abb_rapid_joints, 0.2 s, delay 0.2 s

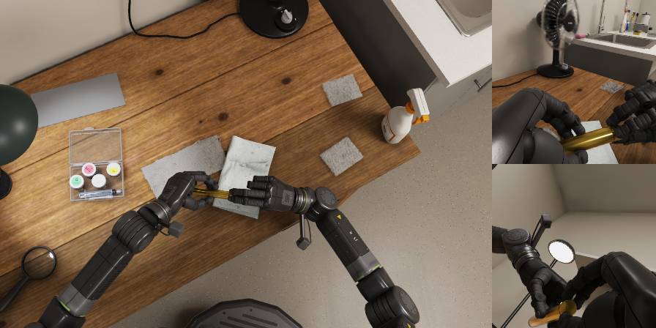R joints 46 4 -59 65 -21 60 58, 410 195 175, -9 98 -19, -21 17 96, 10, tips 16 33 124, 24 59 125, 6 58 125, -10 43 56, -22 41 51. L joints -17 52 16 132 62 -41 43, 403 254 164, 28 -67 -69, -96 -16 -24, 12, tips 14 -32 123, 23 -61 125, 5 -58 126, -10 -43 56, -22 -42 50. Torso joints 264. Camera 78 187 1426, 32 0 -95, 27 -96 8
T_ROB_R: MoveAbsJ [45.6,4.0,-59.3,64.8,-21.4,59.9,58.2], vmax, fine, tool0;
T_ROB_R: g_MoveTo 10.4;
T_ROB_R: Set_thumb [15.7,32.8,124.3];
T_ROB_R: Set_index [24.0,58.8,125.0];
T_ROB_R: Set_middle [6.2,57.7,125.5];
T_ROB_R: Set_ring [-10.2,42.7,56.3];
T_ROB_R: Set_little [-21.9,41.4,51.3];
T_ROB_L: MoveAbsJ [-17.3,52.0,15.8,132.3,61.8,-40.6,43.4], vmax, fine, tool0;
T_ROB_L: g_MoveTo 12.0;
T_ROB_L: Set_thumb [14.2,-32.4,123.4];
T_ROB_L: Set_index [23.3,-61.1,125.1];
T_ROB_L: Set_middle [5.5,-57.6,125.7];
T_ROB_L: Set_ring [-9.9,-43.2,55.6];
T_ROB_L: Set_little [-22.0,-42.0,50.4];
Set_torso [264.2];

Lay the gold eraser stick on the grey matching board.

T_ROB_R: MoveAbsJ [45.6,4.2,-59.3,65.1,-21.5,59.8,58.3], vmax, fine, tool0;
T_ROB_R: g_MoveTo 0.0;
T_ROB_R: Set_thumb [16.7,36.8,123.3];
T_ROB_R: Set_index [24.0,56.8,125.0];
T_ROB_R: Set_middle [6.2,53.6,124.5];
T_ROB_R: Set_ring [-10.6,42.2,55.8];
T_ROB_R: Set_little [-21.2,40.5,52.0];
T_ROB_L: MoveAbsJ [-17.3,52.0,15.8,132.3,61.7,-40.6,43.5], vmax, fine, tool0;
T_ROB_L: g_MoveTo 0.0;
T_ROB_L: Set_thumb [15.7,-47.6,118.6];
T_ROB_L: Set_index [22.7,-52.9,122.3];
T_ROB_L: Set_middle [5.3,-48.9,121.6];
T_ROB_L: Set_ring [-10.0,-42.6,55.9];
T_ROB_L: Set_little [-21.5,-41.6,50.8];
